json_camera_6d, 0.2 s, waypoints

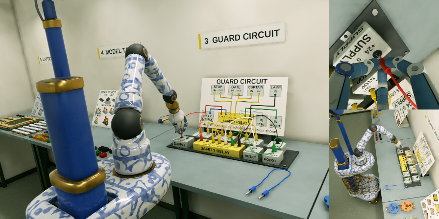R 91 116 1549, 26 74 62, 24 -67 70, 13, tips 0 -17 145, 13 3 147, -13 3 147. Base. Camera 1322, -12 -96 -24
{"arm": {"position": [0.091, 0.116, 1.549], "rotation": [-0.934, 0.033, 0.355, 0.243, -0.671, 0.701], "gripper": 0.013, "thumb": [0.000, -0.017, 0.145], "index": [0.013, 0.003, 0.147], "middle": [-0.013, 0.003, 0.147]}, "base": [0.000, 0.000, 0.000]}

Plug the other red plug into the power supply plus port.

{"arm": {"position": [0.091, 0.116, 1.549], "rotation": [-0.935, 0.033, 0.354, 0.243, -0.670, 0.701], "gripper": 0.000, "thumb": [0.000, -0.017, 0.146], "index": [0.006, 0.003, 0.145], "middle": [-0.006, 0.002, 0.144]}, "base": [0.000, 0.000, 0.000]}
